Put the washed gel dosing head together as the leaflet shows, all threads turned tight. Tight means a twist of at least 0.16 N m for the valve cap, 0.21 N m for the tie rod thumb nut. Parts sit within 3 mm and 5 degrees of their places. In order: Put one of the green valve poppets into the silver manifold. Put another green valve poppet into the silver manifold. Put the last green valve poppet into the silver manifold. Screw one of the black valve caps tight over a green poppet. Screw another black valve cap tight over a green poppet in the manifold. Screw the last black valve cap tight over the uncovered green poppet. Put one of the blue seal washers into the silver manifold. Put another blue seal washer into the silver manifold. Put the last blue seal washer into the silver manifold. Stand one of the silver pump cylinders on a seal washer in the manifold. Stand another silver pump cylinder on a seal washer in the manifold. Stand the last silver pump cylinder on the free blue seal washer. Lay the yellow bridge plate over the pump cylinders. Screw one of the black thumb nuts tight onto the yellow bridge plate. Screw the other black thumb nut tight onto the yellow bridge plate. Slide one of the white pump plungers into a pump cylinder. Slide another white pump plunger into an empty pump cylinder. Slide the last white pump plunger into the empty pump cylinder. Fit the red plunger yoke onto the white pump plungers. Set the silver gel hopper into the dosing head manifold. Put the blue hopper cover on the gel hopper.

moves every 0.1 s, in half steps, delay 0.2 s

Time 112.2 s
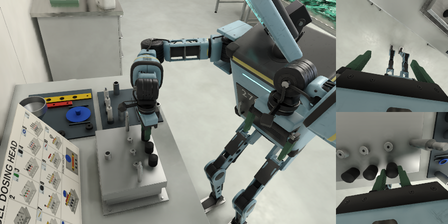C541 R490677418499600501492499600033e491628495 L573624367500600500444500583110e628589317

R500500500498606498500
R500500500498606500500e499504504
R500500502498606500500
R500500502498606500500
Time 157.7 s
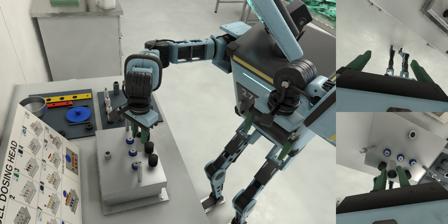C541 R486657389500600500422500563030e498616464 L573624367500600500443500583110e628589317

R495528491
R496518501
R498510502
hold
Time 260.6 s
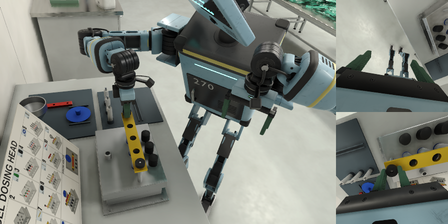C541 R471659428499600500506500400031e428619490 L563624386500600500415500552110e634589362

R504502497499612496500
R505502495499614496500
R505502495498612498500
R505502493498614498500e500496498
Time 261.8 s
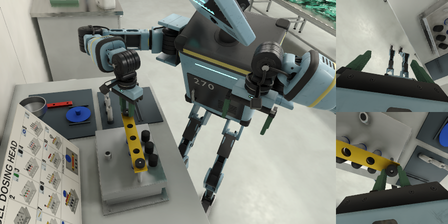C541 R472659429499600501436498577031e428617490 L563624386500600500415500552110e634589362

R499502494498614498500
R497502494498614498500
R497502496498614500500
R497502496498598500510e499492506
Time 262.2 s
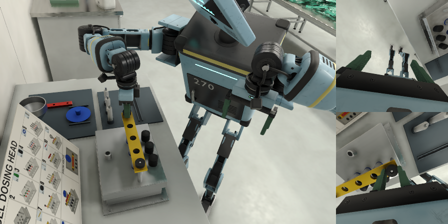C541 R472659428500600501514499599031e428616490 L563624386500600500415500552110e634589362

R498502498498520500500
R500500498498438502500
R500500500498396502500
R500498500498386502500
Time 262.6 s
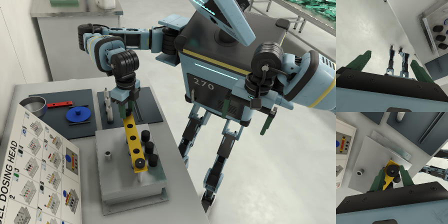C541 R472660428500600500532500595041e428616491 L563624386500600500415500552110e634589362

R500500500500388500500e500502498
R500500500500388500500
R500500500500386502500
R500500500500386502500e500502498
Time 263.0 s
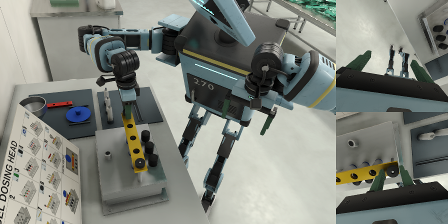C541 R472659428500600500442500582041e428617491 L563624386500600500415500552110e634590362

R500500500500386502500
R500500500498388500500
R500502500500388500500e500502500
R498500500500388502500
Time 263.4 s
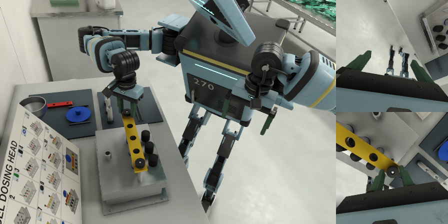C541 R472659428500600500402500522041e428618491 L563624386500600500415500552110e634589362

R500500500498388502500
R500500500500386500500
R500500500500386502500e500500498
R500500500500386502500
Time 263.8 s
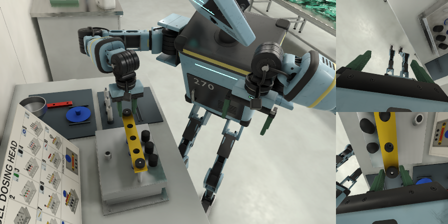C541 R472659428500600500418500442041e428619491 L563624386500600500415500552110e634589362

R500500500500388502500
R500500500500388500500
R500500500498388500500e500502502
R500500500498388500500
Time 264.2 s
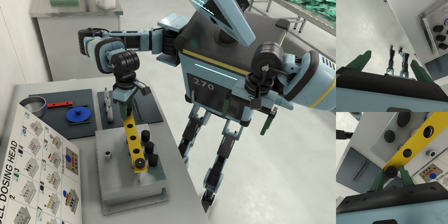C541 R472659428500600500499500400041e428620490 L563624386500600500415500552110e634589362

R500500500500388502500
R500500500500388502500e500502498
R500500500500386502500
R500500500498388502500
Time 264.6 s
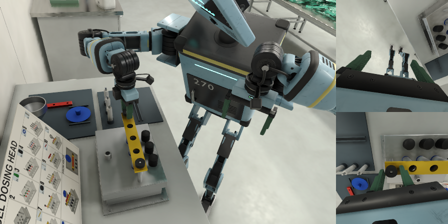C541 R472659428500600500566500425041e428620490 L563624386500600500415500552110e634590362

R500500500498386500500e499500504
R500500500500402500481
R500500500500480500500
R500502500500564500500
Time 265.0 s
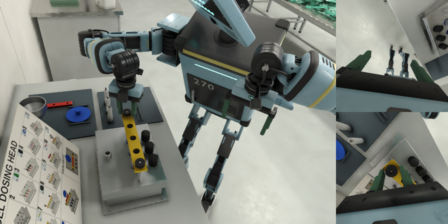C541 R472659428500600500600500495040e428620490 L563624386500600500415500552110e634589362

R502500500500606498500
R502500500500614498500
R504500501500614498500e500494500
R504500501500614498500
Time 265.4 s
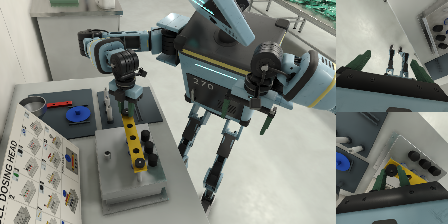C541 R471659428499600500578500438031e428621490 L563624386500600500415500552110e634589362

R504500499501612496500
R504500499501612496500e500494502
R506500497501614496500
R506500497500616498500
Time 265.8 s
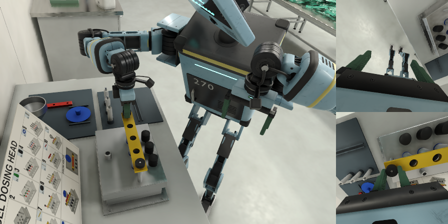C541 R471659428499600500507500400031e428620490 L563624386500600500415500552110e634589362

R507500495498612498500
R505500495498612498500e500494500
R505500495499614496500
R505500493499616496500
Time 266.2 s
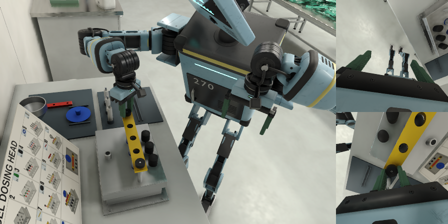C541 R471659429499600501431500428031e428619491 L563624386500600500415500552110e634589362

R503500492498614498500e500494500
R503500492498614498500e500492500
R503500490498614498500e500494498
R501500490498614498500e500496498
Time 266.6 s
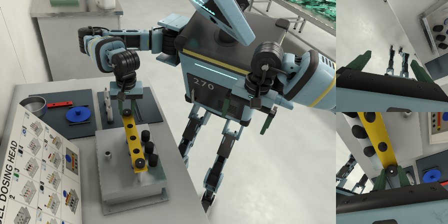C541 R472659429499600501400499504031e428618491 L563624386500600500415500552110e634589362

R501500492498616498500e500496500
R499500492498616498500e500496502
R499500492498614498500e500496502
R497500492498614498500e500496502
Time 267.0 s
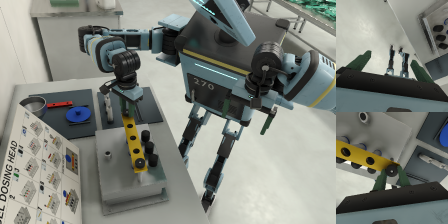C541 R472660429499600501445499583031e428617491 L563624386500600500415500552110e634589362

R497500494498614500500e497496506
R497500494498614500500
R497500496498616500500
R497500496498608500500
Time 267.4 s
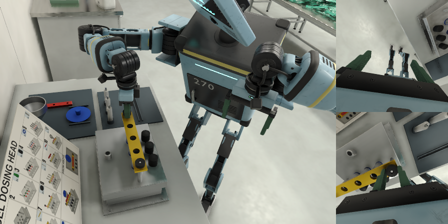C541 R472660428500600501514499599031e428616491 L563624386500600500415500552110e634590362

R496500498498568500500
R498500498498526500500
hold
hold
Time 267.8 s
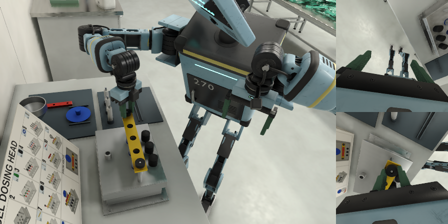C541 R472660428500600501561499579031e428616491 L563624386500600500415500552110e634590362

R498500498498458502510e500496502
R498500498498416502500
R498500500498398500500
R500500500498398500500
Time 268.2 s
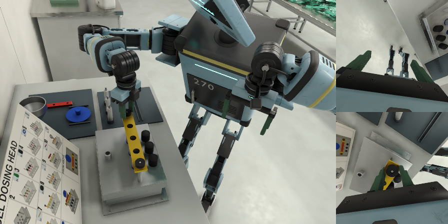C541 R472660428500600500535500594041e428616491 L563624386500600500415500552110e634589362

R500500500500398502500e500500498
R500502500500396502500
R500500500500398502500
R500500500500398500500
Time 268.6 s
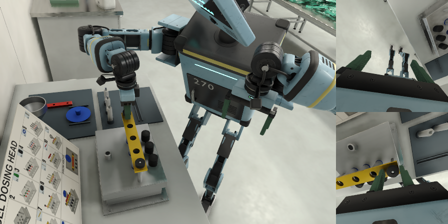C541 R472660428500600500460500592041e428617491 L563624386500600500415500552110e634589362

R500500500500396500500e500500500
R500500500500398500500
R500500500498398502500
R500500500498398502500
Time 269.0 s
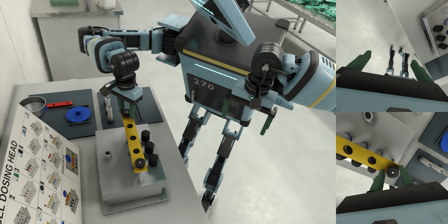C541 R472660428500600500405500530041e428617491 L563624386500600500415500552110e634589362

R500500500500398502500e500500498
R500500500500398500500
R500500500500398500500
R500500500500396502500
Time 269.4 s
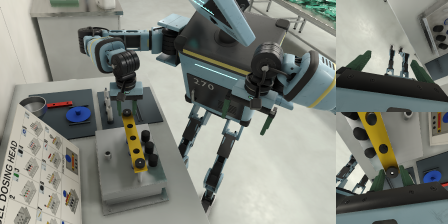C541 R472660428500600500410500456041e428618491 L563624386500600500415500552110e634589362

R500500500500398502500e500500498
R500500500500398500500
R500500500500398500500
R500502500500412502481
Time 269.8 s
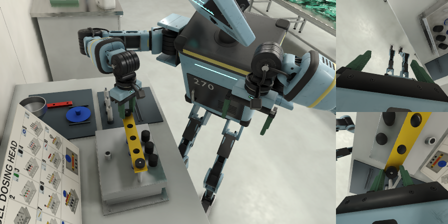C541 R472660428500600500466500406041e428619490 L563624386500600500415500552110e634589362

R500500500498482500500e499494504
R500500498498558500500
R499500496500596500500
R498500498500604500500
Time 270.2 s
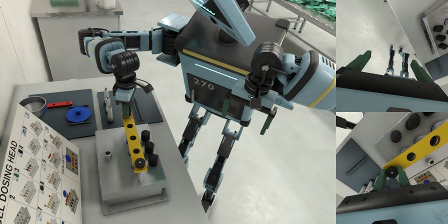C541 R472660428500600500472500404031e428619490 L563624386500600500415500552110e634589362

R498500498500606500500
R500500498500606498500
R500500498500606498500e500490502
R500500498500606498500
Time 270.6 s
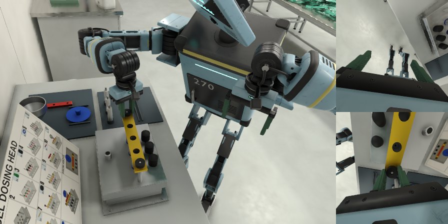C541 R472660428500600500414500450031e428619490 L563624386500600500415500552110e634589362

R500500498500604498500
R500500498500602498500
R502500498500602498500
R502500498500602498500e500492500
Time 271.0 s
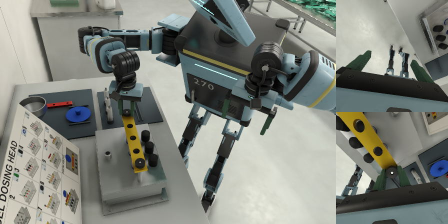C541 R471660428499600500403499525031e428618491 L563624386500600500415500552110e634589362

R502500498499602496500
R502500498499604496500
R502500496499604496500
R502500496498600498500
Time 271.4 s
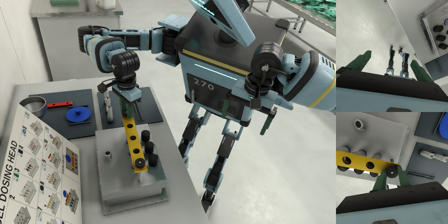C541 R471660428499600501455499589031e428617491 L563624386500600500415500552110e634590362

R502500496498586498500e499492504
R502500496498572498500
R502500496498562498500
R502500496498556498500
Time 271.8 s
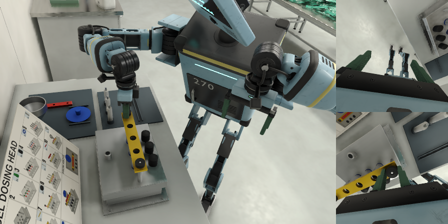C541 R471660428499600501514499599031e428616491 L563624386500600500415500552110e634589362

R503500494498536498500
hold
hold
R500500498500500500500
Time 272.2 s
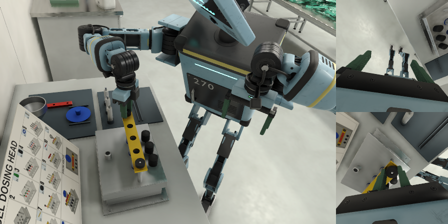C541 R471660428500600501535499594031e428616491 L563624386500600500415500552110e634589362

hold
hold
hold
R500500500
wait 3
R500500500500500500500
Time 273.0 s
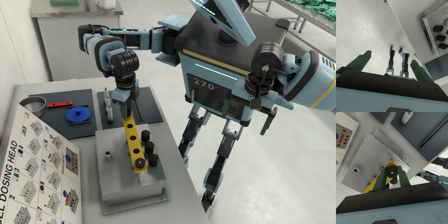C541 R471660428500600501535499594031e428616491 L563624386500600500415500552110e634589362

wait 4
R502500498498480500511
R502500496498462500500
R502500496498456500500
R500500498500456500500
R500500500500456500500
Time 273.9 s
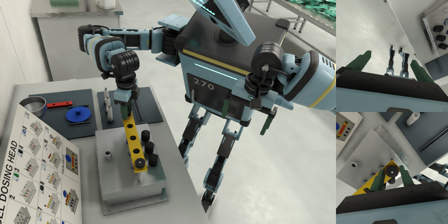C541 R472660428500600500514500599042e428616491 L563624386500600500415500552110e634589362

R500500500500462500480
R500500500500492500500
R500500500500526500500
R501500496498544500500
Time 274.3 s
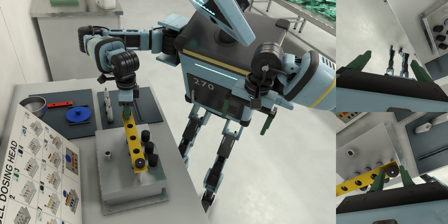C541 R472660428500600501495499600031e428617491 L563624386500600500415500552110e634589362

R501500496498546500500e500494502
R501500496498546500500
R501500496498544500500
R501500496498530500500
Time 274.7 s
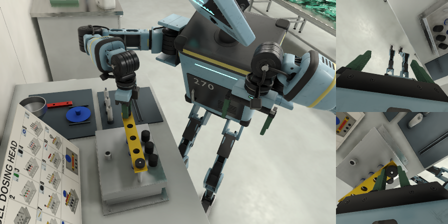C541 R472660428500600500522500598030e428616491 L563624386500600500415500552110e634590362

hold
R501500496500508500500
hold
hold
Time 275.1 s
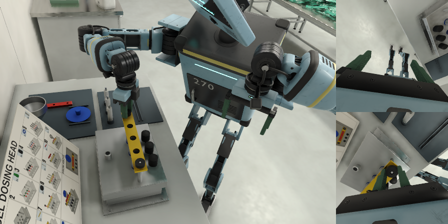C541 R472660428500600500533500594030e428616491 L563624386500600500415500552110e634589362

R500500498500500500500
hold
hold
hold
R500500500
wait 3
R500500500500500500511
hold
hold
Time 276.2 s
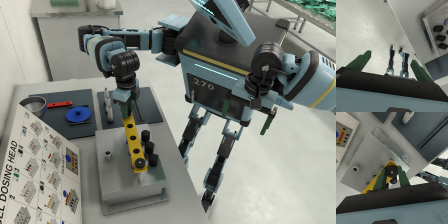C541 R472660428500600501533500594031e428616491 L563624386500600500415500552110e634589362

hold
hold
R500488500500502500500
R498470500498504500500
R489460521
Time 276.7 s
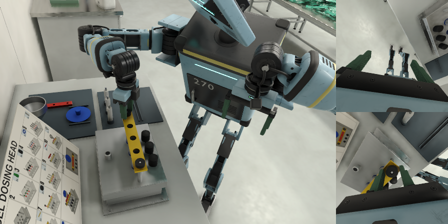C541 R472659428499600501534500594041e428616491 L563624386500600500415500552110e634589362

R473460553
R460474580
R452490593500500500497
R452504595
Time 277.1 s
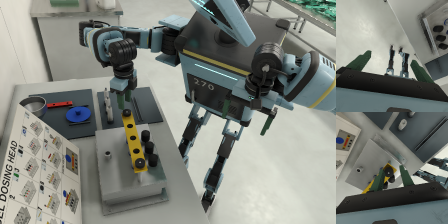C541 R466651438500600499535501594041e427614503 L563624386500600500415500552110e634589362

R452510595502500500496
R452516595
R452520595
R452522593
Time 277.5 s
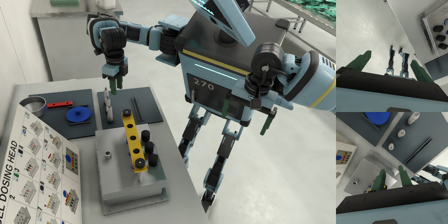C541 R456653458500600500535500594036e431616530 L563624386500600500415500552110e634590362

R452526591500500500497
R454532589e565504603
R455540585e569504592
R463544570e560504570
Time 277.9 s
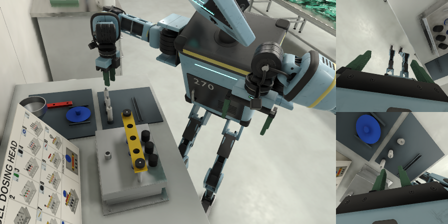C541 R445660480501600500535500594033e444616555 L563624386500600500415500552110e634589362

R476546549502500502500
R487540525
R495528507
R498518500
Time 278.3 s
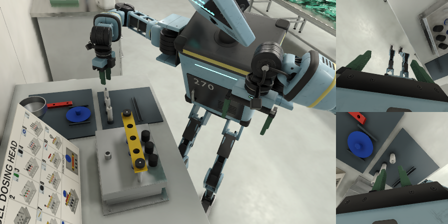C541 R440668489500600500535500594033e453616565 L563624386500600500415500552110e634590362

R500510500
R500506500
hold
hold
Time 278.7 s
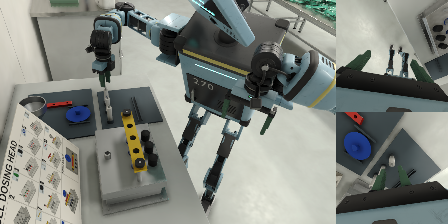C541 R440671489500600500535500594033e453616566 L563624386500600500415500552110e634590362

R500500500500498500500
R496504501500486500500
R494510503500476500500
R496524503500482500500
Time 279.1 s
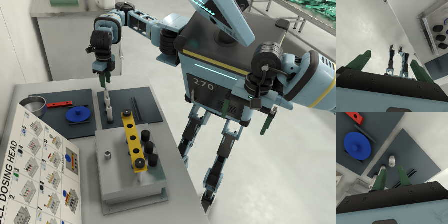C541 R440672489500600500531500595033e453616566 L563624386500600500415500552110e634590362

R500538502
R500544500500498500500
R500542500
R500530500e497504496
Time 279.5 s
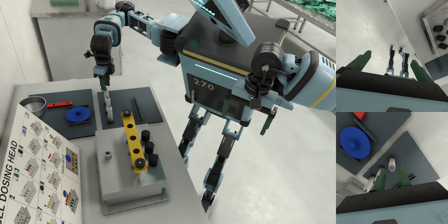C541 R439679490500600500523500597033e453615566 L563624386500600500415500552110e634590362

R498518500e498510498
R498508500e500504500
hold
hold
